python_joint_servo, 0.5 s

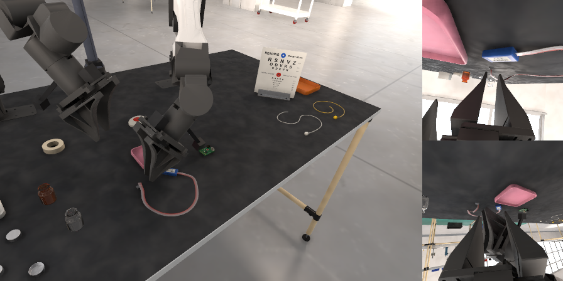R joints 28 4 112 27 80 -15, 403 -99 91, 44 43 -79, -71 70 -2, 39. L joints 28 48 67 33 50 -45, 514 -33 26, 6 -76 -65, 100 9 -1, 19. Camera 899 -188 418, -63 51 -59, 58 81 8
right.servo_j([0.484, 0.075, 1.960, 0.467, 1.396, -0.255])
right.gripper.move(0.039)
left.servo_j([0.481, 0.837, 1.170, 0.576, 0.871, -0.791])
left.gripper.move(0.019)

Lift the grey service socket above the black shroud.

right.servo_j([0.481, 0.075, 1.961, 0.466, 1.386, -0.266])
left.servo_j([0.484, 0.835, 1.171, 0.558, 0.879, -0.774])
